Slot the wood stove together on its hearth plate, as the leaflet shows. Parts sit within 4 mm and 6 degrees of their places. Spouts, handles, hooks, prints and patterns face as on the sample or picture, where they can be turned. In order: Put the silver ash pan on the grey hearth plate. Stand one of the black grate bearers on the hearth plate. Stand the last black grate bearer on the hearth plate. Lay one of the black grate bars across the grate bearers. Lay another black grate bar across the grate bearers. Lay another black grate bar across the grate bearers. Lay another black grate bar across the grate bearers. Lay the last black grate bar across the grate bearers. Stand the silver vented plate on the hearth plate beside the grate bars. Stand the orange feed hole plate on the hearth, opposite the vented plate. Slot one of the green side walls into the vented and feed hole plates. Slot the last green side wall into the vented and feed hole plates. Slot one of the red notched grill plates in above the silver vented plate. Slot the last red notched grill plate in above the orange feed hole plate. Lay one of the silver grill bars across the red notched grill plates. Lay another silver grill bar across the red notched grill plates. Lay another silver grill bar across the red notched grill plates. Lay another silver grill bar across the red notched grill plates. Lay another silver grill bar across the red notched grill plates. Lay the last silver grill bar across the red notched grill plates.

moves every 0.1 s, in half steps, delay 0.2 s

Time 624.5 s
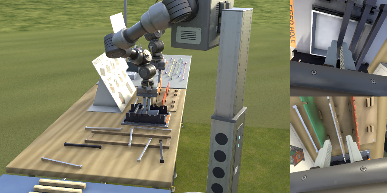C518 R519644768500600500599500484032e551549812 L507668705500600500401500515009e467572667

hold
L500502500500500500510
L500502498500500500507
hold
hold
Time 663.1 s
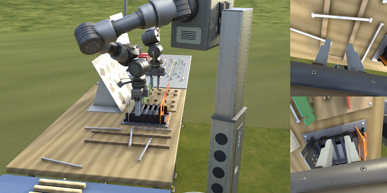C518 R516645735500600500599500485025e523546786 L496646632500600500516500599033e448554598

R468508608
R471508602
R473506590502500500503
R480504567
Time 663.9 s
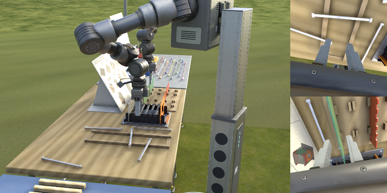C518 R506647769501600500599499485032e538540805 L496646632500600500516500599033e448554598

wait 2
R500514500500500500492
R500528500500500500487
R500544500
R498550500e493528486
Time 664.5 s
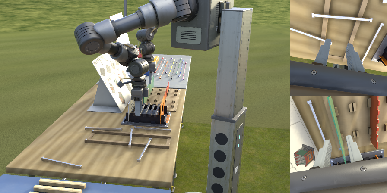C518 R505648770500600500599500485032e538541805 L496646631500600500516500599033e448554598

R500544500e495526488
R500532498
R500522498
R500516500
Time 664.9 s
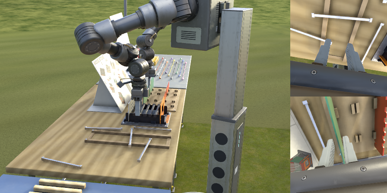C518 R505657770501600500599499485019e537547802 L496646632500600500516500599033e448554598

R502510502
hold
R500500500
R500500500500500500481
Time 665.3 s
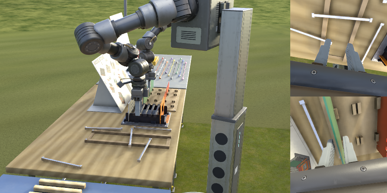C518 R505661770501600500599499485019e537550801 L496646632500600500516500599033e448554598

hold
hold
hold
hold
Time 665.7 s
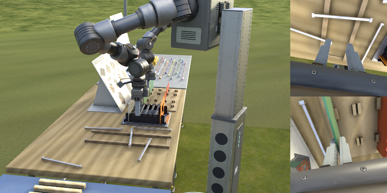C518 R505661770500600500599500485003e537550801 L496646632500600500516500599033e448554598

hold
R500480500
R500460496
R499436480500492500500
R500422460498480500500
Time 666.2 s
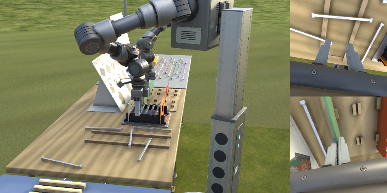C518 R505659770500600500599500485003e537549802 L496646632500600500516500599033e448554598

R497420442500468500500e471444488
R496430430500462500500e461446474
R496442424500460500500
R496452426500460500500
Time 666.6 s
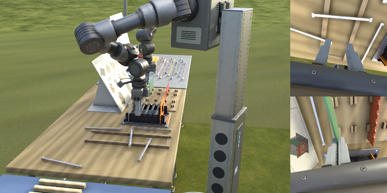C518 R505645762500600500600500500003e535540802 L496645632500600500516500599033e448554598

R498460426500460500500
R498466424498460500500
R498468424498460500500
R498468424500460500500
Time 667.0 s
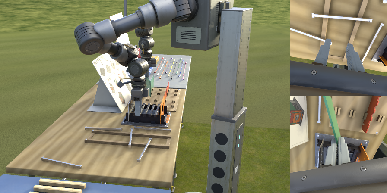C518 R505636747500600500596500528003e526533794 L496646632500600500516500599033e448554598

R498468422500460500500e459476440
R498470424500460500500e460474436
R496472426500460500500e465476438
R498478426498460500500e469484438
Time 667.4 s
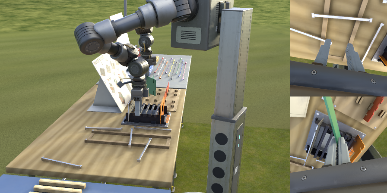C518 R504630731500600500584500554003e518529783 L496646632500600500516500599033e448554598

R500484424498460500500e470488435
R498488424498460500500
R496492424500462500500
R498494424500460500500
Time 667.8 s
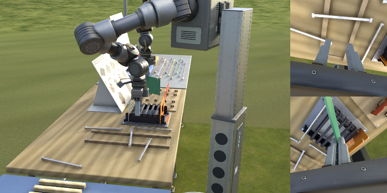C518 R504627716500600500566500575003e511526770 L496646632500600500516500599033e448554598

R500498426500460500500
R498500426500460502500e484514431
R498504426500462502500e489526437
R498506428498462500500
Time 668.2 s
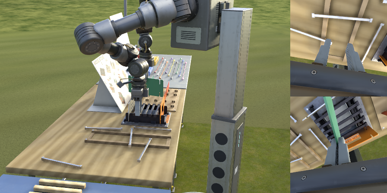C518 R504626701501600500542500591003e507525755 L496646631500600500516500599033e448554598

R499510442498468500500
R500510456500476500500e498522462
R501506478500488500500e499518478
Re500508494
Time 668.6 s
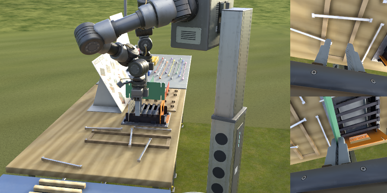C518 R503628688500600500519500598003e505530743 L496646631500600500516500599033e448554598

R500498502
hold
hold
R500508500
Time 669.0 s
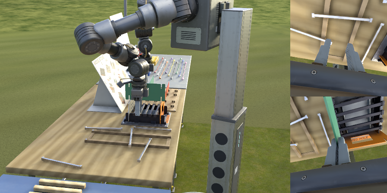C518 R503629686500600500516500599003e505532740 L496646632500600500516500599033e447554598

R500520500
R500526500500498500500
R500526500e504532498
R500526502e506540504
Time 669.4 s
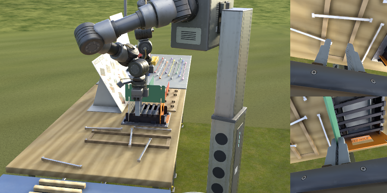C518 R503632686500600500516500599003e505534740 L496646631500600500516500599033e447554598

R502528500e506540502
R502528500e506534502
R502526500e504524496
R502526502
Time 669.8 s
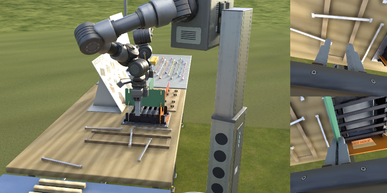C518 R503638686500600500515500599003e506541741 L496646632500600500516500599033e448554598

R502526500
R500520500
R500514500e506522500
R500506500
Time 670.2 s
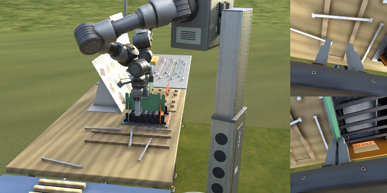C518 R503644686500600500515500599003e507546740 L496646631500600500516500599033e447554598

hold
hold
hold
R502502500500500500516
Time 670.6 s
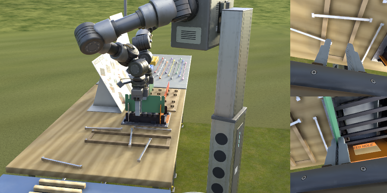C518 R503645686500600500515501599003e508549740 L496646632500600500516500599033e448554598

hold
hold
hold
hold
hold
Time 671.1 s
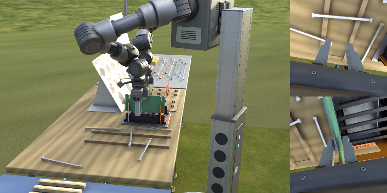C518 R503646686499600500515500599019e508549740 L496646631500600500516500599033e448554598

hold
R500482502
R500462502
R501442510500504500500
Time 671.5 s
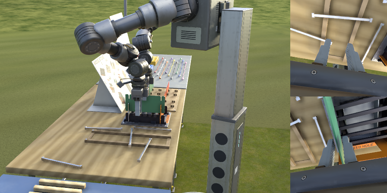C518 R503646686500600500515501599019e508549740 L496646631500600500516500599033e448554598

R501436522500508500500
R505456558500518498500
R509484592500528498503
R510504614500536498500
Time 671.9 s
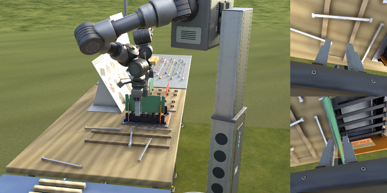C518 R503636688500600499517501598019e506542744 L496646631500600500516500599033e448554598

R512510618500538500500
R512512618502538500500
R512512612502536500500
R512512612500536500500
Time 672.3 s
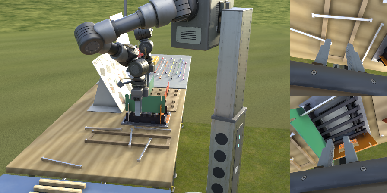C518 R505634709500600499539501592022e511541764 L496646632500600500516500599033e448554598

R512512614500536500500e555496595
R510514616500536500503
R510512614500536500500
R512512614500536500500
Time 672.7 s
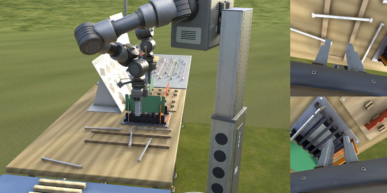C518 R507637731500600500561500579022e521542785 L496646631500600500516500599033e448554598

R512512614502536500500
R512512614500536500500
R510512612500536500503
R510512614500536500500e565490551
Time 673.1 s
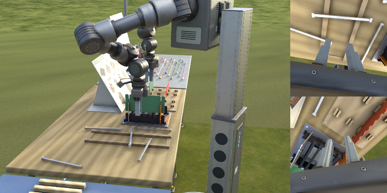C518 R509639754500600500579500561025e535542802 L496646632500600500516500599033e448554598

R510512616500536500500
R510512614500536500500
R512512614502536500500
R512512614502536500500
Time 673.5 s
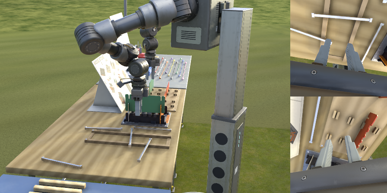C518 R510642777500600499592500540028e548540813 L496646632500600500516500599033e448554598

R512512614500536500503
R510512616500536500500
R510510612502536500504
R509510602502532500500
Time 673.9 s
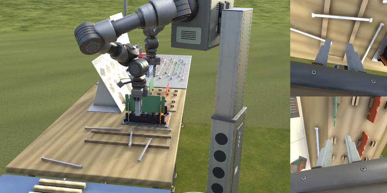C518 R513645800500600499599500515028e560541819 L496646632500600500516500599033e448554598

R509510586500528500500e510502503
R506508568500522500500
R505504552502516500500
R504502528502510500500
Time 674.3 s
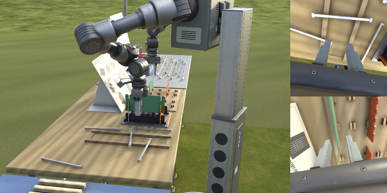C518 R514647821500600499600500492032e564542821 L496646632500600500516500599033e448554598

R501500510
hold
hold
hold
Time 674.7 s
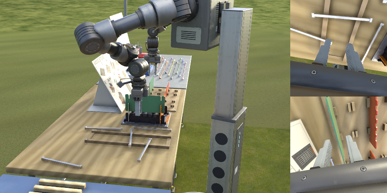C518 R515647828500600500599500484032e564542820 L496646632500600500516500599033e448554598

R498514500500500500493
R496528500500500500488
R496544498
R496550498
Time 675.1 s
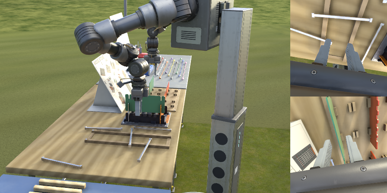C518 R515649828500600500599500484032e564543820 L496646632500600500516500599033e448554598

R498544500
R500532500
R500522500
R500518498
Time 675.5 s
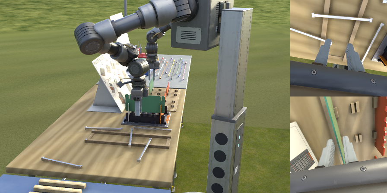C518 R514658828501600500599499484020e560549817 L496646632500600500516500599033e448554598

R500510500
hold
hold
R500500500500500500481
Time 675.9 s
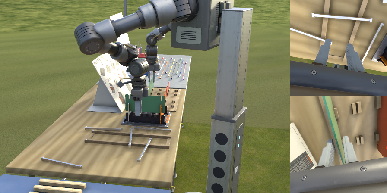C518 R514661828500600500599499484020e559552816 L496646632500600500516500599033e448554598

hold
hold
hold
hold
hold
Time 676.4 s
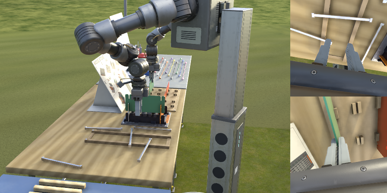C518 R514661828500600500599500485003e559552816 L496646632500600500516500599033e448554598

R502480500
R500462496500498500500
R499444474500488500500
R497440444500476500500
R496446420500468500500e505458512
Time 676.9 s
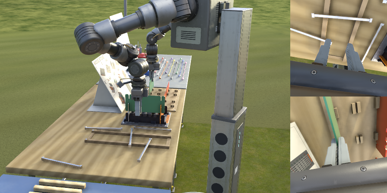C518 R514658828500600500599500485003e561550817 L496646632500600500516500599033e448554598

R493460410500462500500e494468504
R493468406498460500500e486476499
R493470404498460500500e480482495
R495470404498460500500e473482491
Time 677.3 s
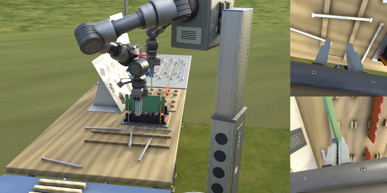C518 R513648814500600501600500505003e562542819 L496646632500600500516500599033e448554598

R495470404500460500500
R495468404500460500500
R493468402498458500500
R495470404498458500500
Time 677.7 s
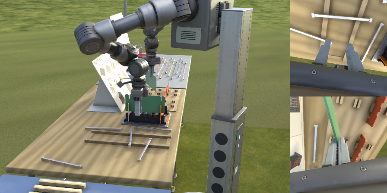C518 R512643795500600500594500533003e557539818 L496646632500600500516500599033e447554598

R495470404498460500500
R495468406500460500500e442486463
R495468406500460500500e440484459
R495470406500460500500e437484453
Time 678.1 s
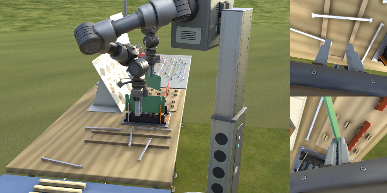C518 R511637776500600500581500559003e548537813 L496646632500600500516500599033e448554598

R495470404498460500500e437488447
R493470406500460500500e437484445
R495470406500460500500e437482439
R495474406500460500500e438486435
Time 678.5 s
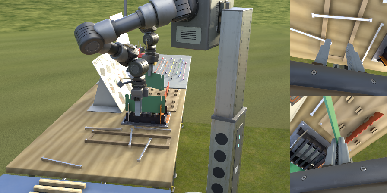C518 R510631757500600500561500579003e536534804 L496646632500600500516500599033e448554598

R495480406498460500500e442492429
R495492408498462500500e446500425
R495502414500464500500
R498512434500472500500
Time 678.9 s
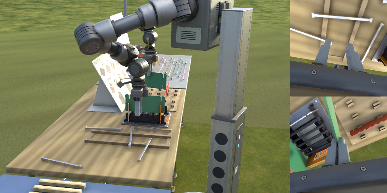C518 R509627738500600500537500593003e523531791 L496646631500600500516500599033e447554598

R498512454500480500500
R501508478500490500500
hold
hold
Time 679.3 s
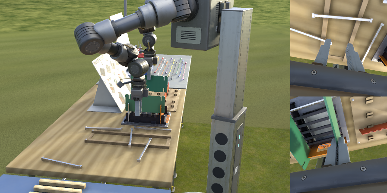C518 R509629724500600500517500599003e516534778 L496646631500600500516500599033e448554598

hold
hold
R500508498
R502518498
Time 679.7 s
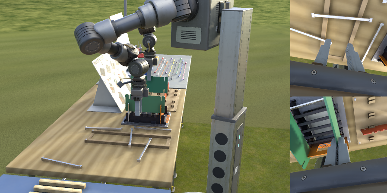C518 R509629723500600500515500599003e515534777 L496646632500600500516500599033e448554598

R504526500
R502526502
R502528500
R500528500
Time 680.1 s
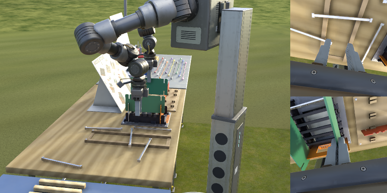C518 R509633723500600500516500599003e515537777 L496646631500600500516500599033e448554598

R502526498
R500526500
R500526500
R500526500
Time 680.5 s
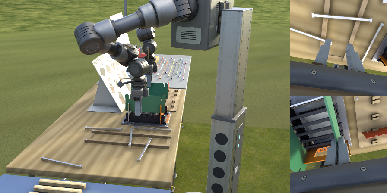C518 R509639723500600500516500599003e516542776 L496646632500600500516500599033e448554598

R502520500
R502514500
R500506500
hold
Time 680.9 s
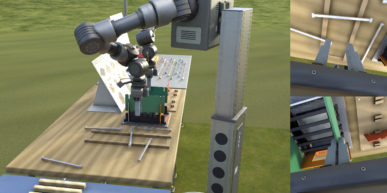C518 R509644723500600500515500599003e517546776 L496646632500600500516500599033e448554598

hold
R502500500500498500516
hold
R500500500
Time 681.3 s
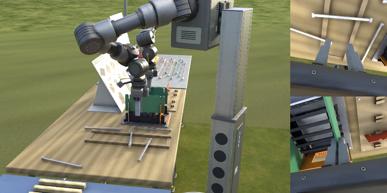C518 R509645723500600500516500599003e517547776 L496646632500600500516500599033e448554598

hold
R500500500
hold
hold
